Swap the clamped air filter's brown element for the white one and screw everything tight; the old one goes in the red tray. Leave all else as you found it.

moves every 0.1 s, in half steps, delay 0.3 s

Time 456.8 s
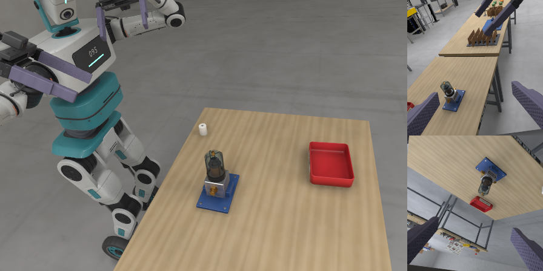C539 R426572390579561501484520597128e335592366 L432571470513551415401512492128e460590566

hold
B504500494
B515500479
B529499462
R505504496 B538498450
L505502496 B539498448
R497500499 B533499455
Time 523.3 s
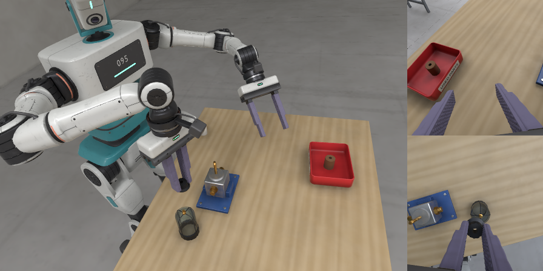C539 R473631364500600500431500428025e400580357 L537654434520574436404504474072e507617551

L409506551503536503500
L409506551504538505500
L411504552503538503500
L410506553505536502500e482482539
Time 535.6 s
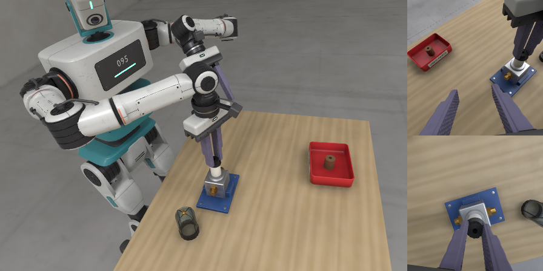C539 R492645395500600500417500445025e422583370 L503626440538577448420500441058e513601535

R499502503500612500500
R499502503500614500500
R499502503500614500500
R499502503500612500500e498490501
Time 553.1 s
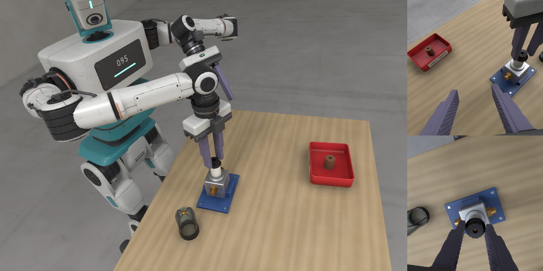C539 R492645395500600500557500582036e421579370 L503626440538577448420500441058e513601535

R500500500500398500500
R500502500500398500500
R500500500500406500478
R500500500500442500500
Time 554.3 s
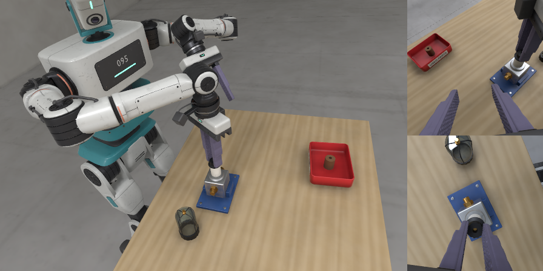C539 R492646395500600499443501582025e422581370 L503626440538577448419500441058e513601535

R498500501501606502500e500484504
R498500501500606500500
R498500501500604500500
R498500501500604500500
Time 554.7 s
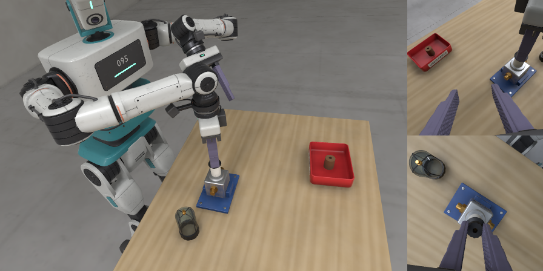C539 R492646395500600500511500599025e421580370 L503626440538577448419500441058e513601535

R498500501500606500500
R498500501500606500500
R498500501500602500500
R498500501500592500500
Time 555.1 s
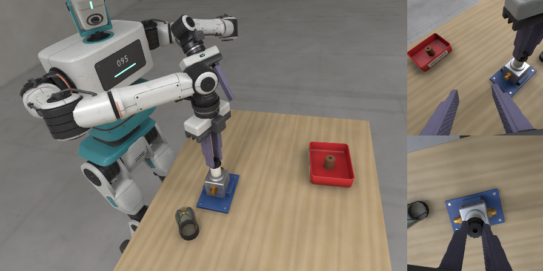C539 R492646395500600500579500561025e421578371 L503626440538577448420500441058e513601535

R498500501500582500500
R498500501500570500500
R500500500500558500500
R499500498501538502500
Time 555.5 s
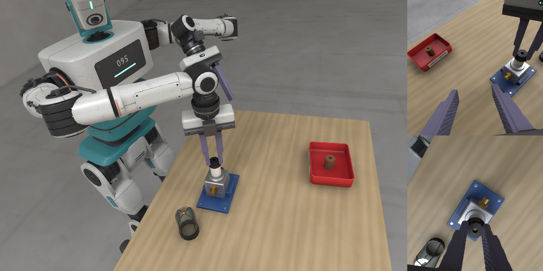C539 R492646395500600500600500496025e421576371 L503626440538577448420500441058e513601535

hold
R497500499500506500500
hold
hold
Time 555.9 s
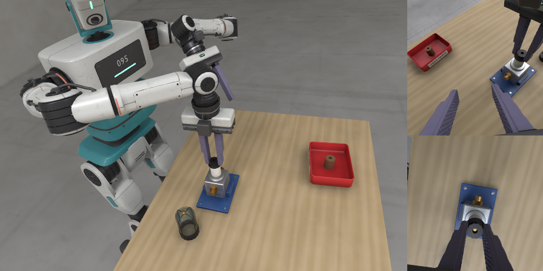C539 R492646395500600500596500471026e421576371 L503626440538577448419500441058e513601535

R497500499500502500520
hold
hold
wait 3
R502496499500498500540
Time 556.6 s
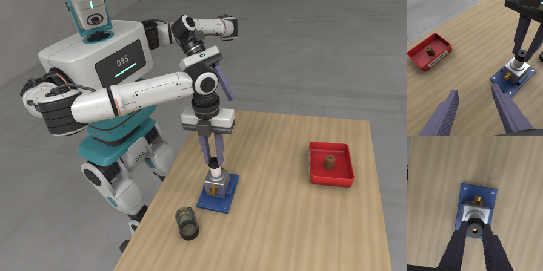C539 R492646395500600500595500470045e421576371 L503626440538577448419500441058e513601535

R502476499500480500540
R499456498500458500540
R489448485500436500500
R478450466500422500500
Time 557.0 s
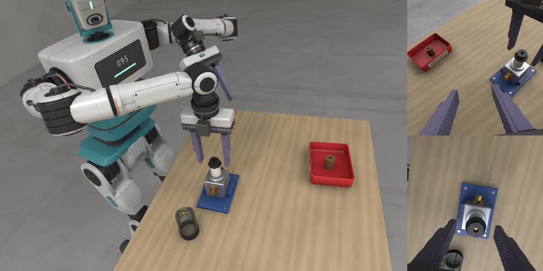C539 R492644395500600500597500476086e421575371 L503626440538577448419500441058e513601535

R464472444500418500500
R454496431500418500500
R449506424500418500500e443510460
R447508420500418500500
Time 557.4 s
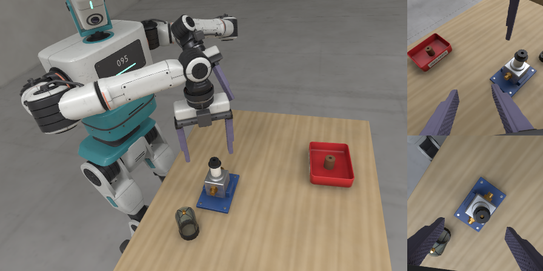C539 R487634388500600500595500531107e415573368 L503626440538577448419500441058e513601535

R450512421500414500500
R453522429500410500500
R465544445498410501500
R478560464498412501500
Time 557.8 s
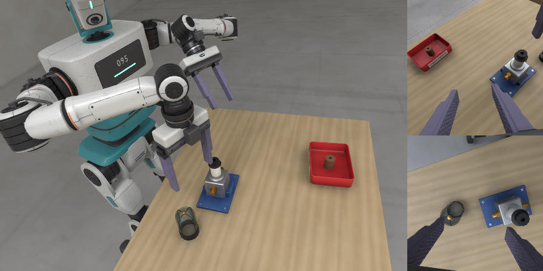C539 R476636371500600500558499582107e402576359 L503626440538577448419500441058e513601535

R488558483500432500500
R498544495500456500500
R500524500500478500500
R501508502
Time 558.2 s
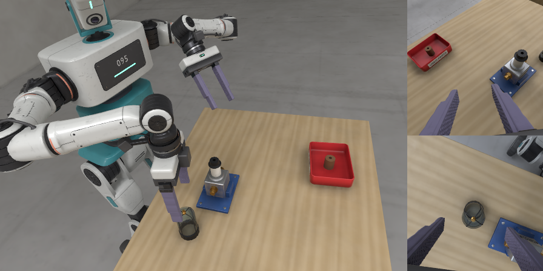C539 R470647362500600500499500600107e395583355 L503626440538577448419500441058e513601535

hold
R500500500500500500500
hold
R500500500500496500500
R500510500500474500500
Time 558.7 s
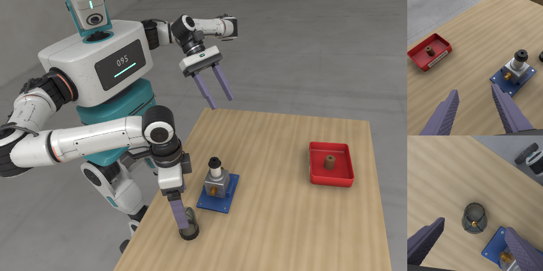C539 R470650362500600500489500599107e395585355 L503626440538577448420500441058e513601535

R500520500500448500500e497504499
R500530500500424500500e497506499
R500538500500408500469
R499542498500402500500
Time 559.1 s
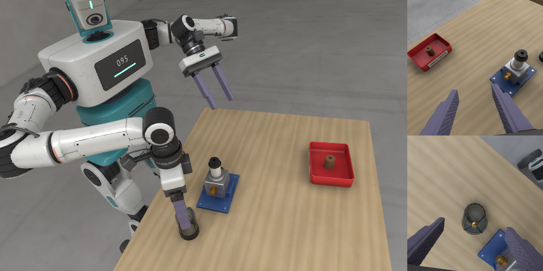C539 R470653362500600500468500595107e395586355 L503626440538577448419500441058e513601535

R499542498500408500500
R500550500500444500500
R500558500
R500548500
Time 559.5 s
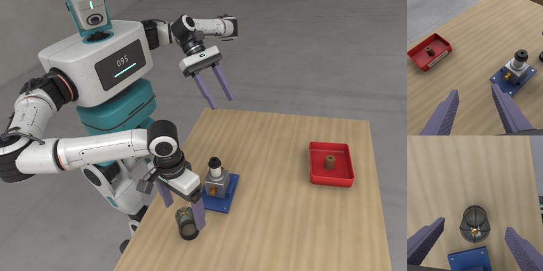C539 R470662362500600500414500551104e396590354 L503626440538577448419500441058e513601535

R500528500499500498464
R500512500499500498500
hold
hold
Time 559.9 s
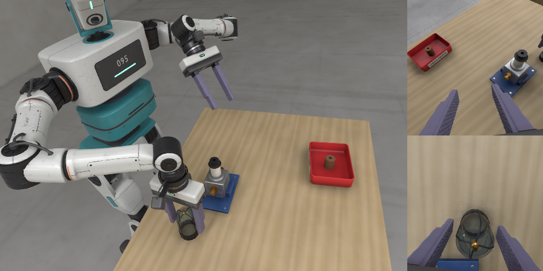C539 R470671362500600500410500544055e396594354 L503626440538577448420500441058e513601535

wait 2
R498476501500492500500
R498444501500480500500
R500414500500454500500
R504400505501430502500
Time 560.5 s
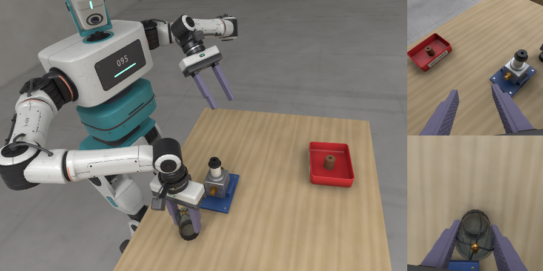C539 R470670362500600500409500542052e396594354 L503626440538577448419500441058e513601535

R513400519501418502500e516454511
R522406534500414500500
R533414549498414501500
R540424561498416501500
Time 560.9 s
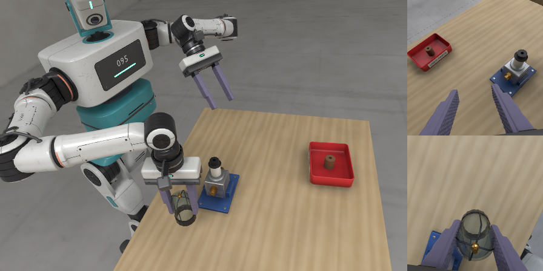C539 R471649363500600500400500495052e397585355 L503626440538577448420500441058e513601535

R545432568500416500500
R546438569500418500500
R548454575500418500500
R551474576500420500500
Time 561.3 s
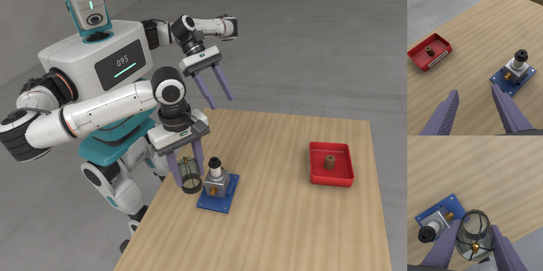C539 R480632376500600500424500435052e407578361 L503626440538577448420500441058e513601535

R543504564500422500500
R532530547502428499500
R518552525502438499500
R505564507499450498500e501524493
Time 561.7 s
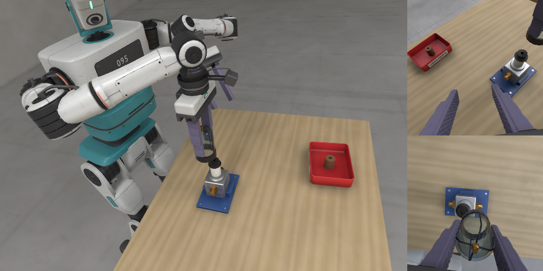C539 R490626392499600500477499403052e421575371 L503626440538577448420500441058e513601535

R500568500499472498500
R498564501
R500556500
R502546499500500500500
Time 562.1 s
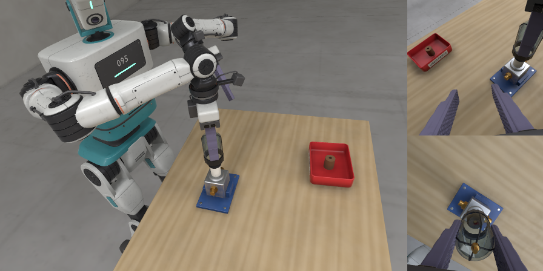C539 R492639395500600500513500401052e422581370 L503626440538577448419500441058e513601535

R500526500
hold
hold
hold
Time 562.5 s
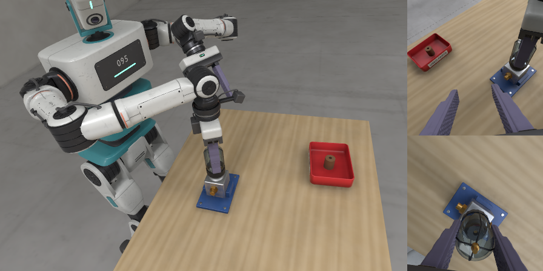C539 R492649396500600500514500401052e422586370 L503626440538577448419500441058e513601535

R499500498
R499502498
R500508500
R500510500
R500512500
R500508500500510500500
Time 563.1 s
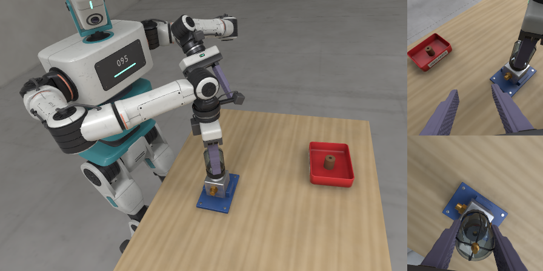C539 R492649395500600500514500401052e422587369 L503626440538577448420500441058e513601535

R500504500500524500500
R500502500500552500500
R500502500500586500500
R500502500500606500500
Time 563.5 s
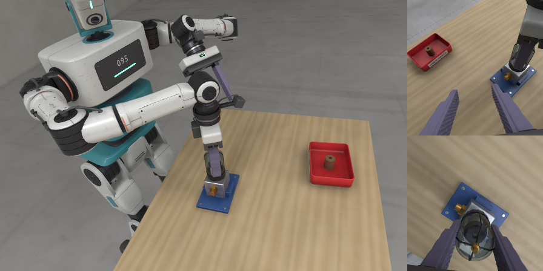C539 R492651395500600500508500400052e422587369 L503626440538577448420500441058e513601535

R500502500500610500500
R500502500500612500500
R500502500500612500500
R500502500500612500500
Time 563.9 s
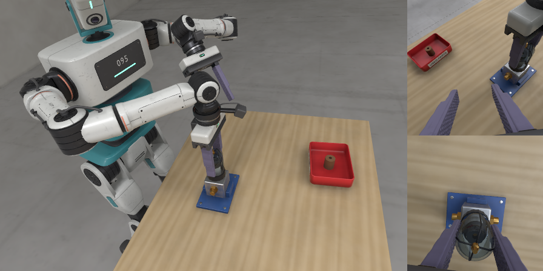C539 R492651395500600500444500417052e422587369 L503626440538577448419500441058e513601535

R500502500500612500500e498488501
R500502500500612500500
R500502500500612500500
R500502500500612500500
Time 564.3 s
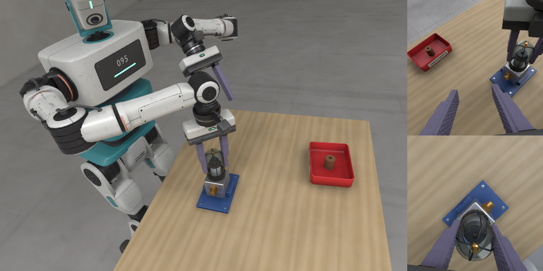C539 R492651395500600500401500488052e422585369 L503626440538577448419500441058e513601535

R500502500500612500500
R500502500500612500500
R500502500500612500500
R500502500500612500500
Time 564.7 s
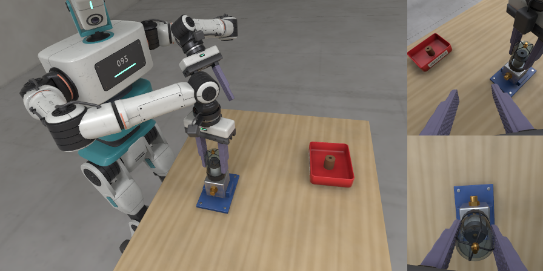C539 R492651395500600500426500568052e422584369 L503626440538577448420500441058e513601535

R500502500500612500500
R500502500500612500500e498490501
R500500500500612500500
R500500500500612500500
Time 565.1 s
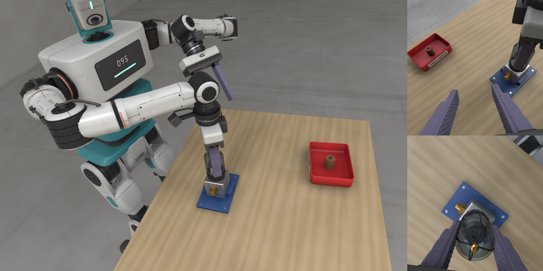C539 R492652395500600500504500600052e422583370 L503626440538577448420500441058e513601535

R500500500500612500500
R500500500500612500500
R500500500500612500500e499488503
R500500500500612500500
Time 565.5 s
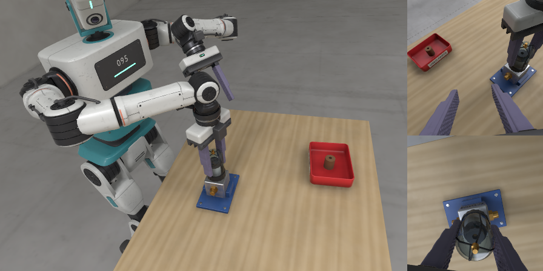C539 R492652395500600500578500562052e422581370 L503626440538577448419500441058e513601535

R500500500500610500500
R500500500500610500500
R500500500500612500500e500484504
R500500500500586500500
